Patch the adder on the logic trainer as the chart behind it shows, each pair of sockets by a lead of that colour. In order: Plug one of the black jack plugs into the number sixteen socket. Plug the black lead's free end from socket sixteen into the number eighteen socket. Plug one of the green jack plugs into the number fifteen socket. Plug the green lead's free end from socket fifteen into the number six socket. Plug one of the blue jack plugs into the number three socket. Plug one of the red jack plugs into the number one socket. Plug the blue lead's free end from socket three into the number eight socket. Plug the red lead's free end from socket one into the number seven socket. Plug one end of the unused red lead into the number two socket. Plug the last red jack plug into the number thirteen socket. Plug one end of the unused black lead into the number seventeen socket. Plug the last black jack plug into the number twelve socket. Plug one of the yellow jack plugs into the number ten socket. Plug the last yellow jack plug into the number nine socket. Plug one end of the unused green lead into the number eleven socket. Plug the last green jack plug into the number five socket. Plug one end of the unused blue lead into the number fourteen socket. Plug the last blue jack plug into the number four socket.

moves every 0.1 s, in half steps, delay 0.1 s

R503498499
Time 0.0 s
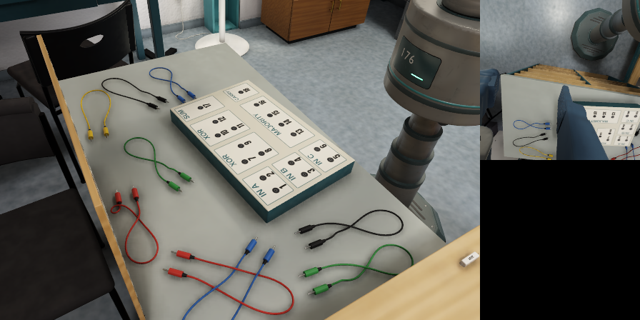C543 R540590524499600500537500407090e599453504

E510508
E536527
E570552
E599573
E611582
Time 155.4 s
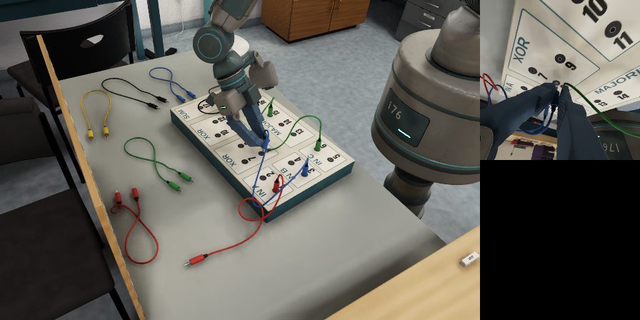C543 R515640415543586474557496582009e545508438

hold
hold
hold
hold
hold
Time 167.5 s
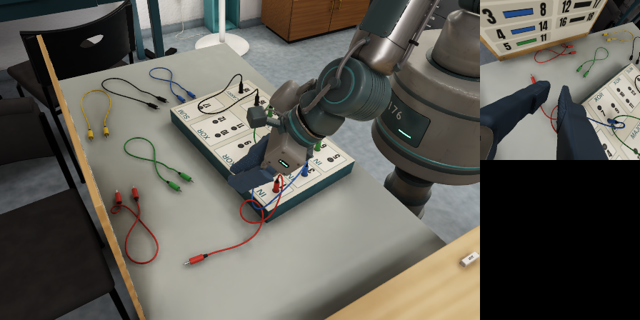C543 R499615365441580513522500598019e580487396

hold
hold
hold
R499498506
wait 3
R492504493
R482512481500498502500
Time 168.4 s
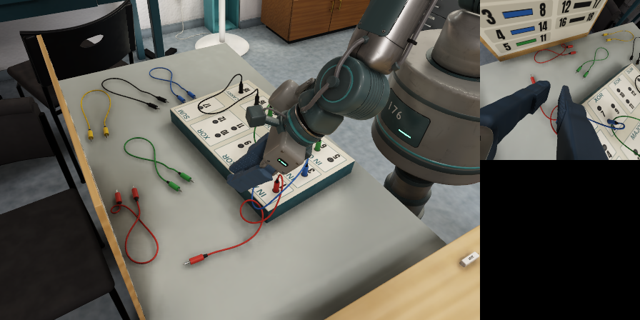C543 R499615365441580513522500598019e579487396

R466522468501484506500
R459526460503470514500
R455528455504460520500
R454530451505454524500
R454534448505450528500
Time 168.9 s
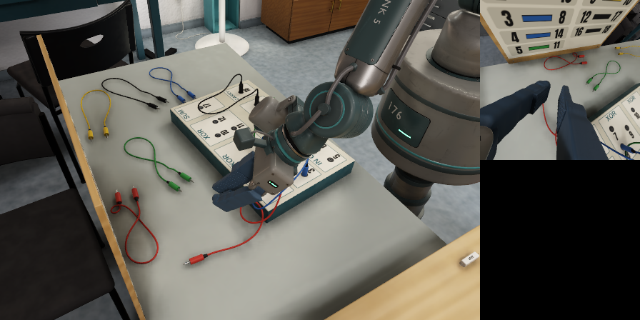C543 R490620357434575504506499600019e575494392

R453540450506450532500
R460556455509448536500
R470570465508450538500
R484578482505462530500
R492576498501480517500
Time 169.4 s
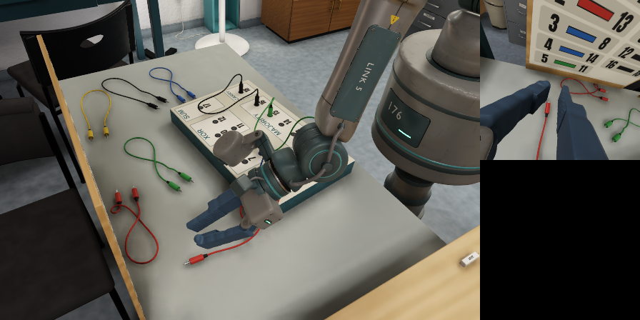C543 R479633346420556479466487593019e564512388

R497558508500492507500
R498536506
R500516506
hold
hold
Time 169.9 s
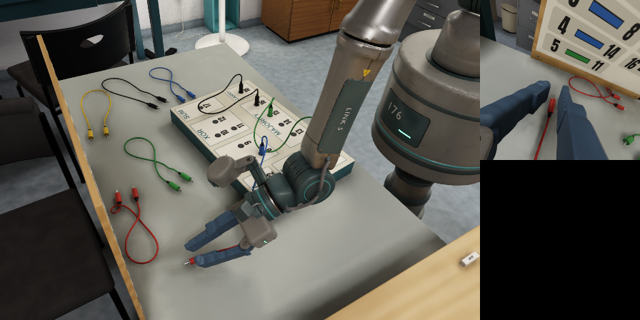C543 R478646346418550472459483590019e559526386

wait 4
R500502503
R500510506
R501518508
R501520508
R500522506
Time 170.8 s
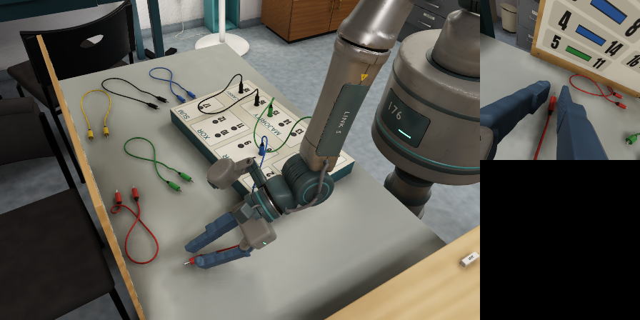C543 R478649346418549472459483590019e558527386

R500520506
R500516506
R500510503
R500504503
hold
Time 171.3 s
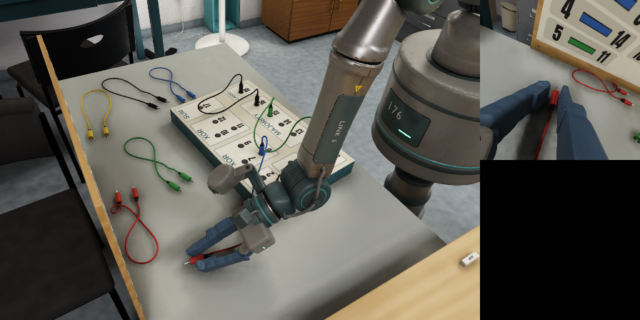C543 R478653347418549471459484590018e557532386

R500504503500500500482
hold
hold
hold
R499500504
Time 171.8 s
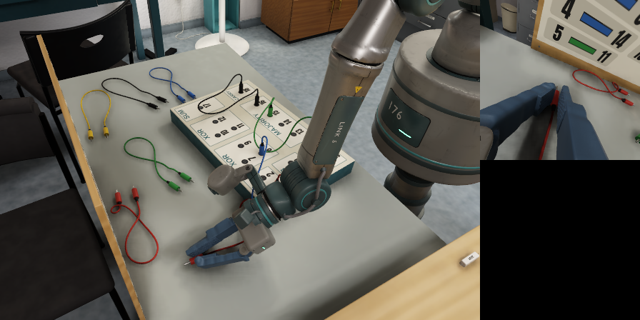C543 R478653347418549471459484590010e556532386

R499496504
R499486504
R500472503
R502458501
R503452503
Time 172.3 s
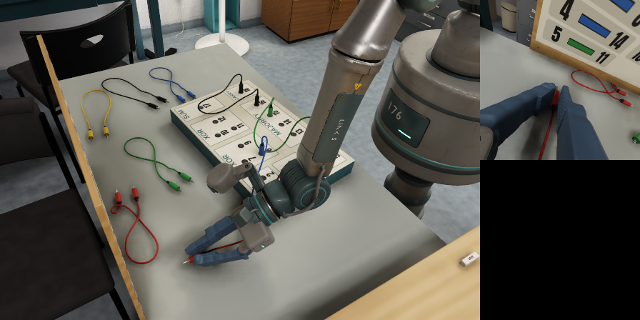C543 R477651347418549471459484590010e557530386

R503456503
R500466503
R500480503
hold
hold
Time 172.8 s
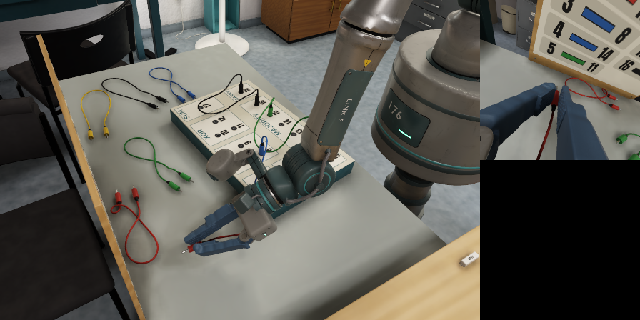C543 R478643347418549471459484590010e559522388

hold
R502482501
R502464501500502500500
R500438503504506495500
R502430507509514489500
R501436514514522480500
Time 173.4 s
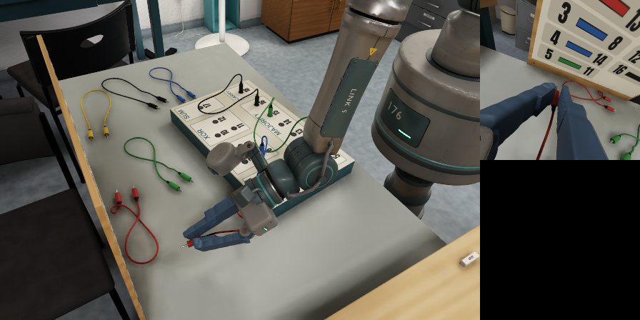C543 R477637347418550473460483590010e561517388

R505454519517528475500
R506466522518530476500
R509470523515528477500
R511472528515528479500
R511470533514530478500
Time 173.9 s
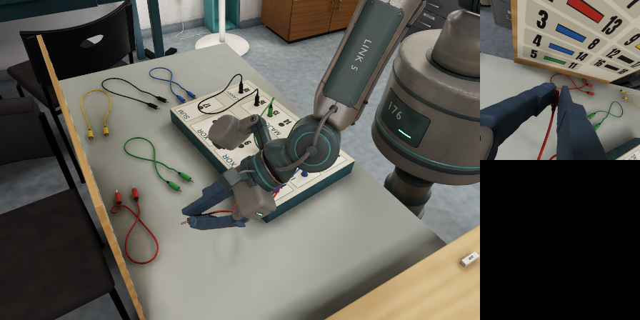C543 R478626351425566498477477594010e568504389

R518476549518534473500
R524478565520540469500
R535482590520546465500
R543488610517550459500
R550496627507550454500
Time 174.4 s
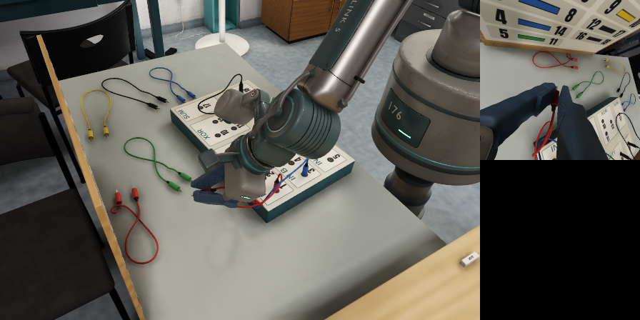C543 R482620361443578524496468595010e570501391

R554500636497550453500
R553502632485546453500
R552502619475542452500
R546508600467536451500
R541510582461532452500
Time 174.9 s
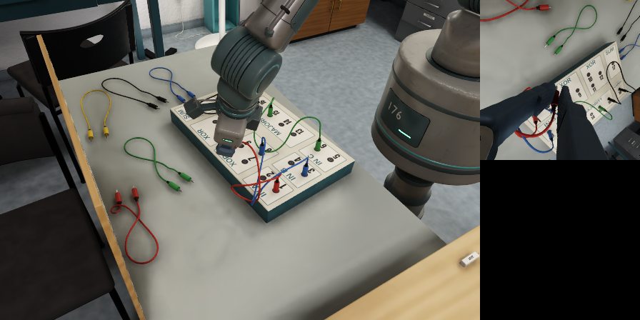C543 R495620393493594534521468592010e562496407

R534520562460530452500
R529528548459528452500
R522538526461526454500
R515544511465522460500
R511554504476516474500
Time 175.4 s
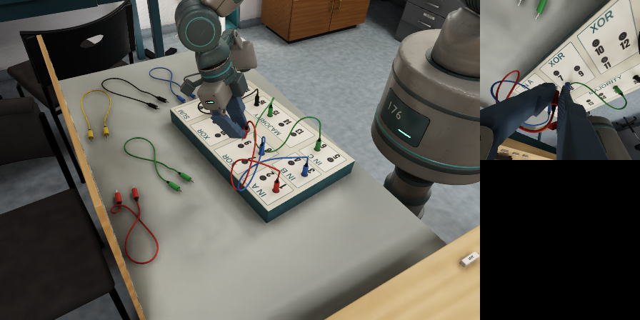C543 R502626407536593497536489593010e550503426

R507560501487508486500
R505548502
R504530498
R502512499
R502502499500500500500
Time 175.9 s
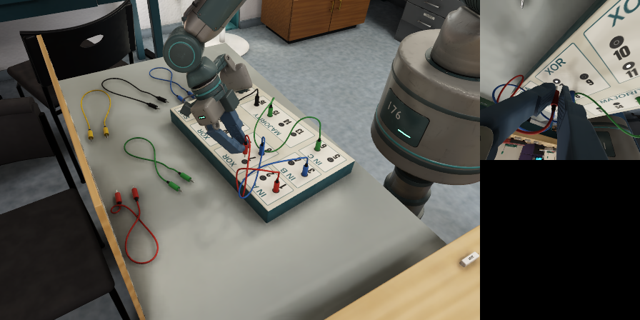C543 R503638408547587484541495591010e542516431

R503498501
hold
hold
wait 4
R503498496
R505498496
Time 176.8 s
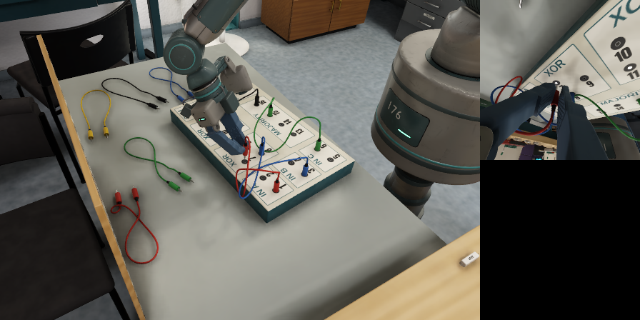C543 R503639408547587484541495591010e542517430

hold
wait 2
R501502497
R501506497
R501510497
R502510499
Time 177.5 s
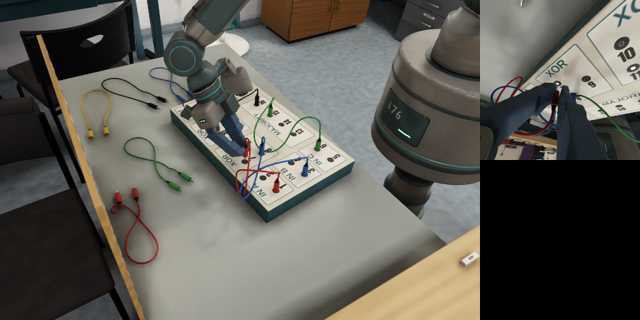C543 R504640407547587484541495591009e541518430

R504512498
R502512499
R502510499
hold
hold
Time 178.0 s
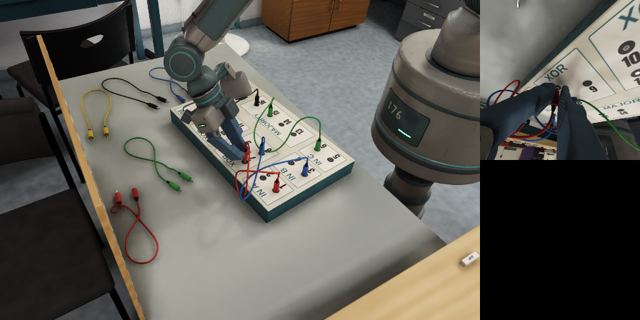C543 R504642407547586484541495591010e540520430

hold
R503500501498500501510
R504498503498500501506
hold
R504494500502500504500
R505494497509500518500
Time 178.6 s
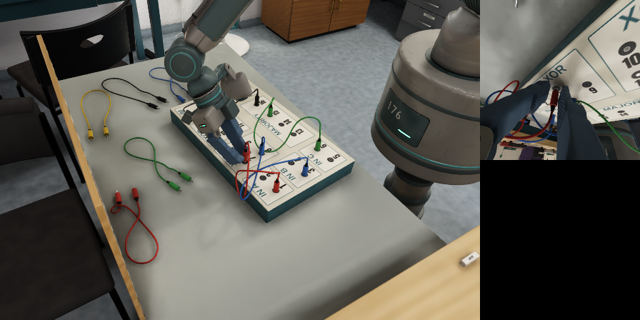C543 R504643407547586483541495591016e540520430

R507492497517500534500
R509490496522500545500
R509490496522500545500
R506492495517500536500
R502496495512500525484
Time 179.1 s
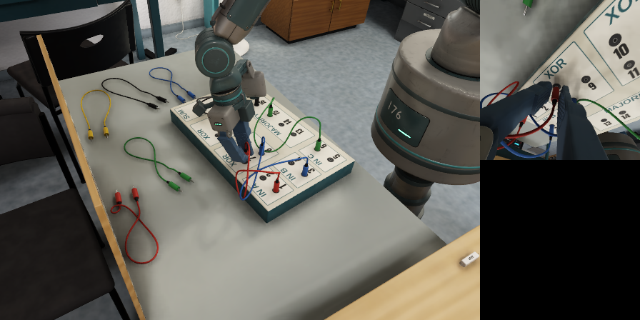C543 R505642407526596493543495590016e549505425

R501498497507498514500
R502498499
R502498499500500500500
hold
hold
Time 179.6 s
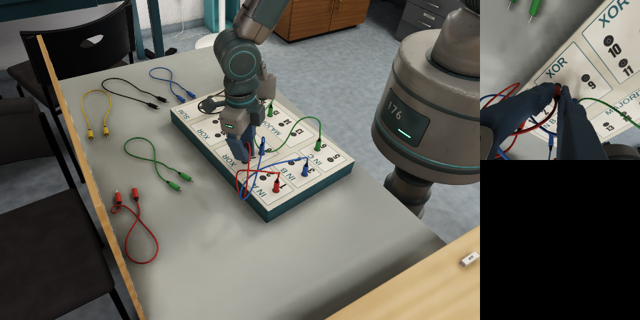C543 R505641406511599501543494590011e553500422

hold
R502500499
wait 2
R501498502496500497500
R501498502491500495500
R501500502491500495500
R501502502
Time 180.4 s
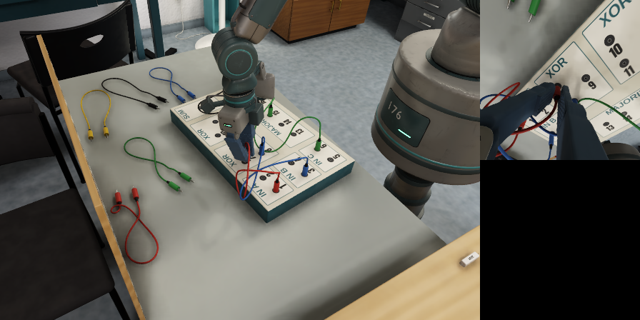C543 R505641406513599498543496590011e552501423

R503506501
R503510501
R503514501
R503518501
R503520501
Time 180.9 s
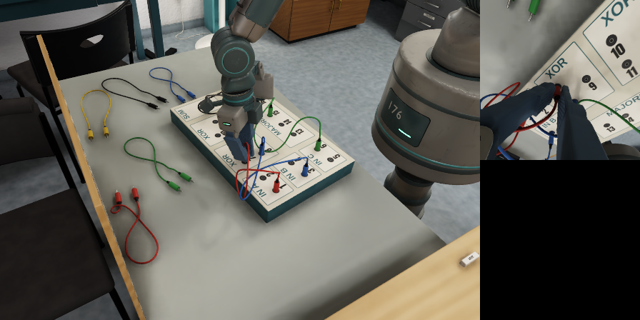C543 R505642406514599496543498590010e551502424

R503522501
hold
hold
R503504501
R503496501
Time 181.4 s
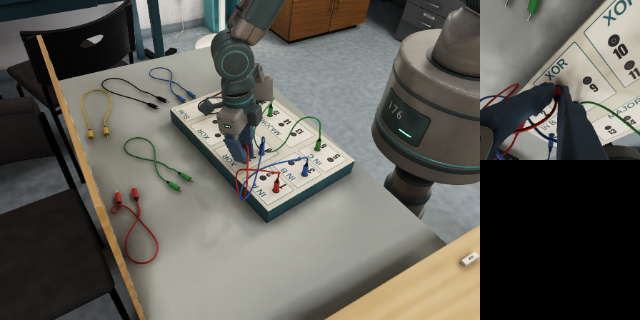C543 R505643406514599496543498590010e551503424

R503494501
hold
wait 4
R503492501
R504490503
hold
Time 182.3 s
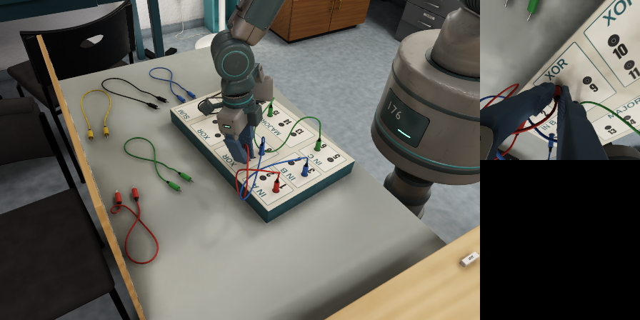C543 R505643406514599496543497590010e551502424

hold
hold
R504494503502500499510
R504496505502500499508
R503492505
R503484505500500500513
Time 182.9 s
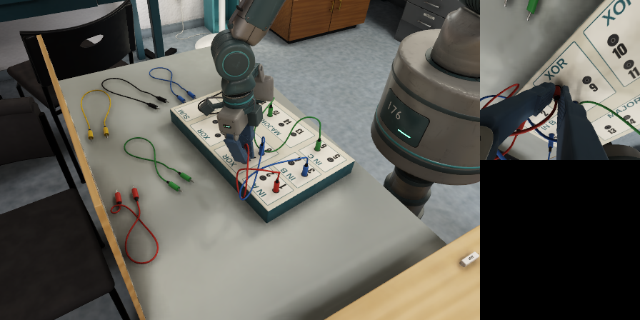C543 R505643406514599497543497590011e551502424

R496464502
R494440501
R486408502510502506500
R477386502521506516500
R454388493534508528500
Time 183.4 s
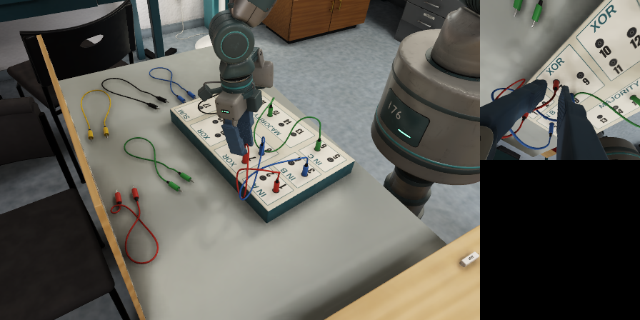C543 R504632408512599498544496590024e556495425

R431404483542512539500
R408424476548512545500
R398434472547512547500
R394440471547512549500
R395440471545512552500
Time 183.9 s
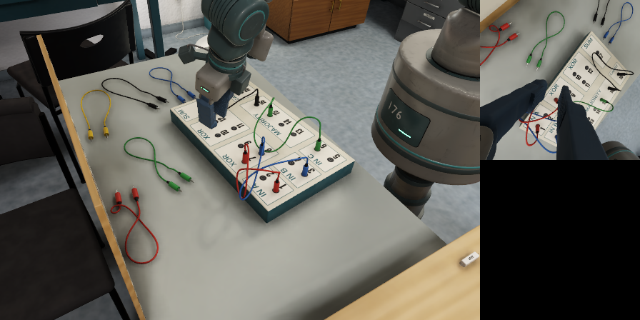C543 R486609404484593532556482581024e565489415

R395440470542510554500
R394438470541508554500
R392438469541506557500
R397440469540504555500
R412448472534502547500
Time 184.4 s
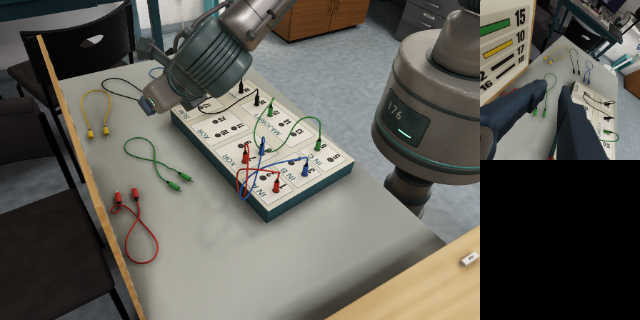C543 R462596397456566561570482569024e559506400

R430456477526500536500
R453470483514498522500
R470484491507498510500
R486492497
hold
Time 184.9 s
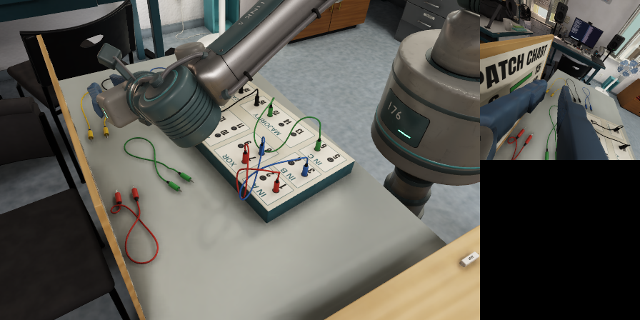C543 R444585391442536573576489565024e554524393

hold
hold
hold
R502500503
R500502504
hold
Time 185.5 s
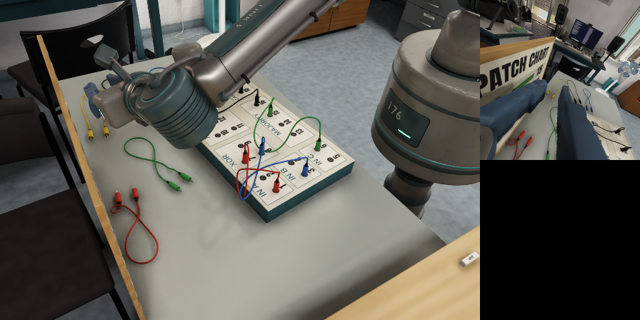C543 R443585391442535573575489565024e554525393

hold
hold
R504498502
R504504502e496518498
R501516502e496530498
R501530502e496544498
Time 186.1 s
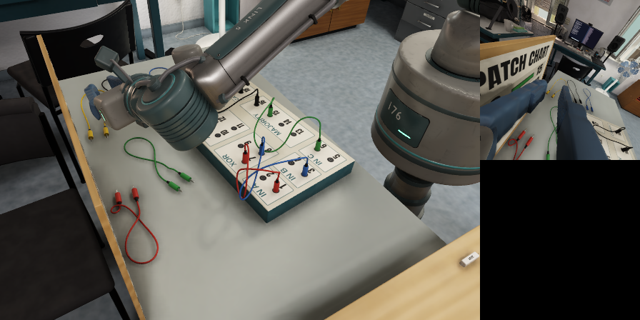C543 R443586391442535573575489565024e554526393

R502542503e496554498
R502552503e496562498
R502548503e496560498
R502544503e496558498
R504542502e497556499
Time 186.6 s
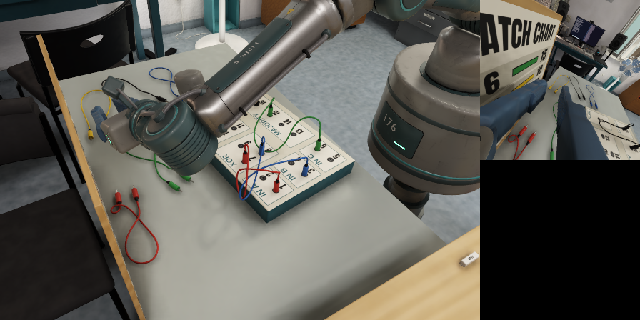C543 R443598391442535573575489565024e553536392

R502546503e496560498
R501544502e496558498
R501538502e497554499
R503538501e497552499
R504540502e497554499
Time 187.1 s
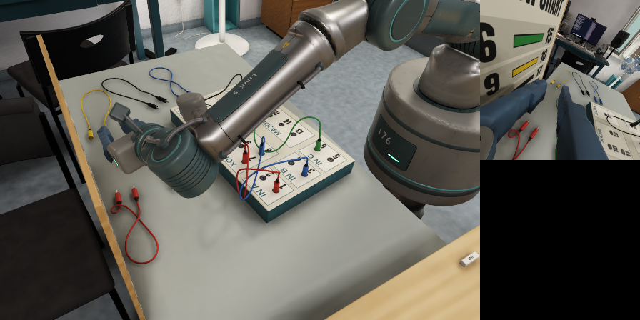C543 R443609391442535573575489565024e553548392

R502544503e497558499
R502542503e497558499
R502536503e497554499
R501522502e497542499
hold
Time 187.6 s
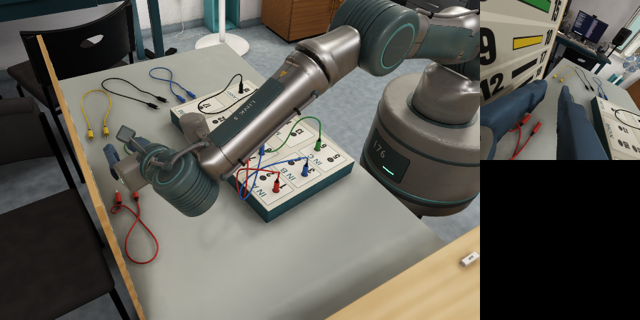C543 R443620391442535573575489565024e554559393

hold
hold
hold
R502500503
hold
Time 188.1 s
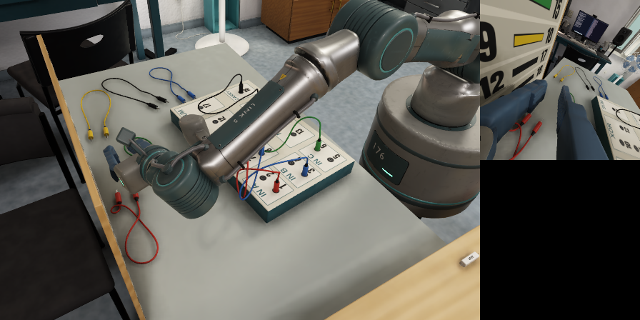C543 R443621391442535573575489565024e554561393

R505502504
R509510504
R508528502
R503548498
R498568497
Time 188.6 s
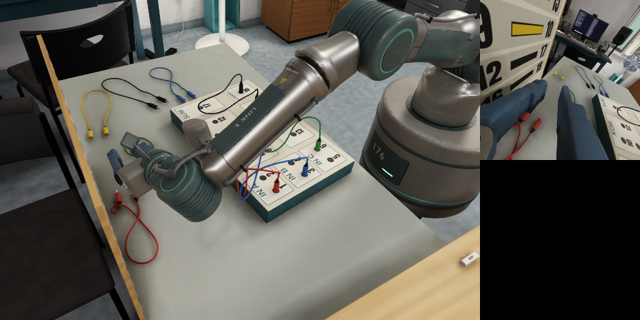C543 R444624391442535573575489565024e554561392

R499582498
R500580500500498500500
R501568502
R501548502
R501530502
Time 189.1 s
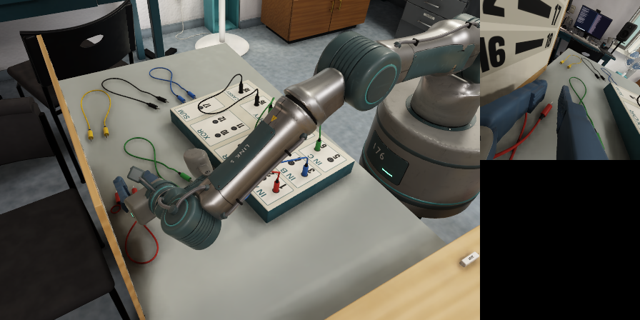C543 R443643390441535573575489565024e551574390

R501514502
hold
R502500503
hold
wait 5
R501506502
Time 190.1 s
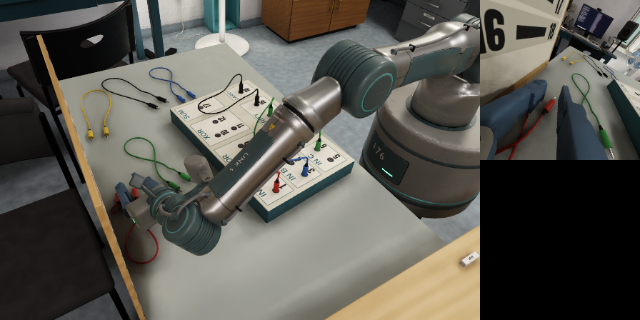C543 R443646390441535573575489566024e551578390

R501516502
R502528503
R504528502
R504524502499500498500
R504514502
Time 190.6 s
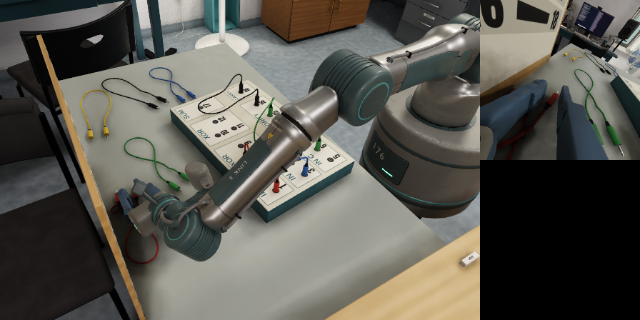C543 R443652390441535573575489565024e550582390

R502506503
hold
hold
R503504505500500500490
hold
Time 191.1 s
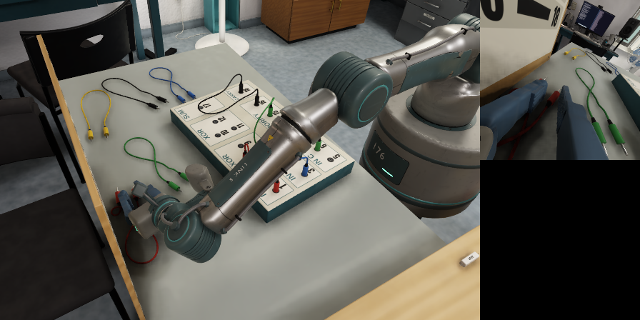C543 R443653390441536573575490565023e550583390

R502506503
hold
hold
hold
R503502505501500497486
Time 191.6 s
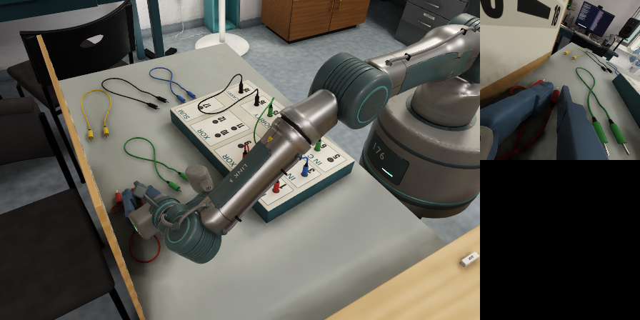C543 R443653390441536573575490565013e550584390

hold
hold
hold
R503500505
R503496505
R503486505
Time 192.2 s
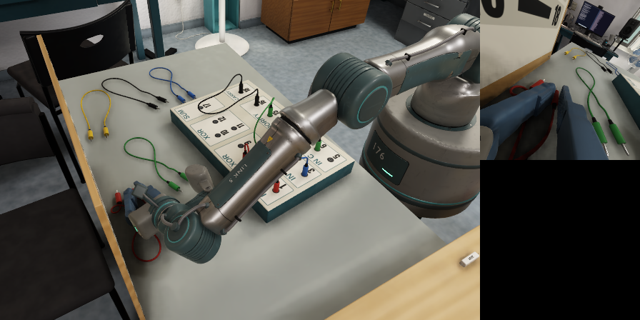C543 R443653390441536573575489566010e550584390

R502472503
R503458501
R503450501
R504456502
R502466503
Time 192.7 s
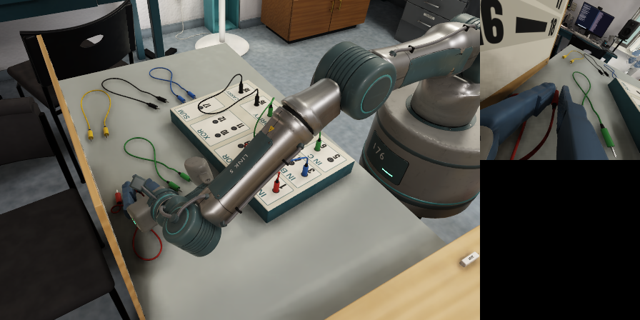C543 R443647390442536573575489566010e551578390

R501482502
hold
hold
R502496503
R502496503
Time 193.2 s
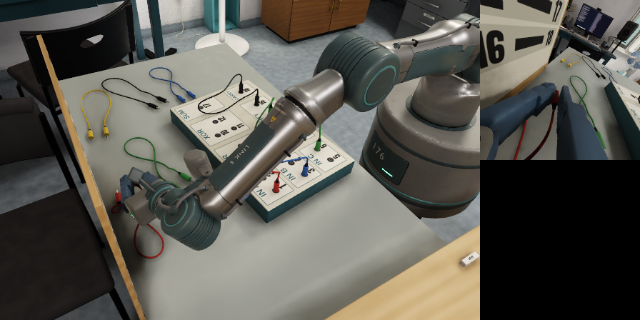C543 R443643390442536573575489565010e551575390

hold
hold
R504482502
R507464503498500501500
R514436503493502497500
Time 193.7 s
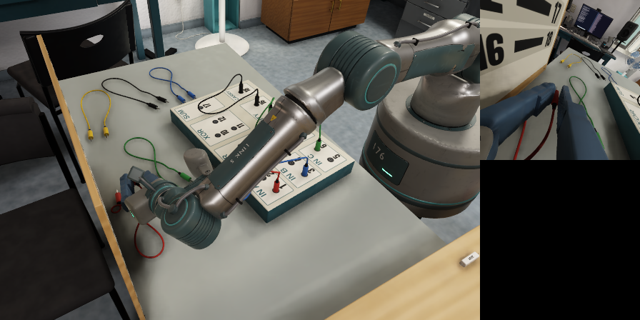C543 R443641390442536573575489565010e551574391

R525418503487502494500
R547402498472504487500
R570402492462504481500
R593412484456506477500
R610428481454508474500
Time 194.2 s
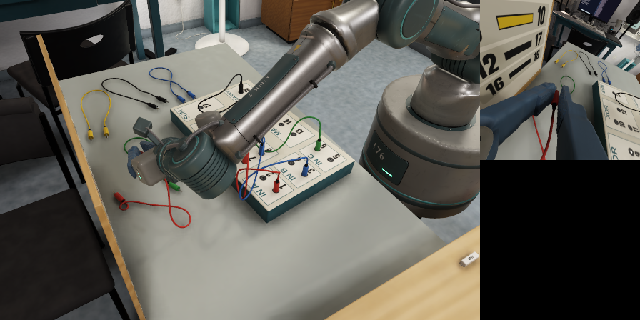C543 R454621389447555565575495566010e558548395

R620442478455510472500
R625448478455510472500
R627452477455510472500
R627450476456510472500
R628450474456510469500
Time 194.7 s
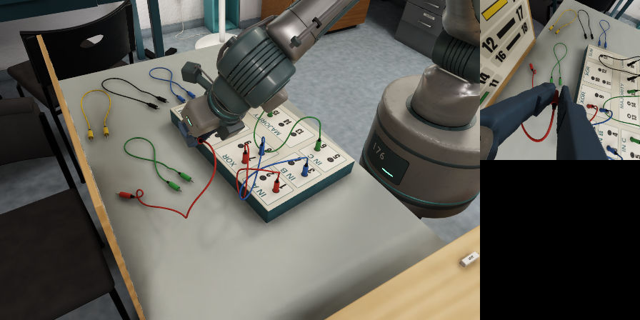C543 R483607383465584541579503561010e576518406

R628452474456512468500
R631464484457512467500
R624486499458512469500
R589532529458510468500
R546576552460510466500
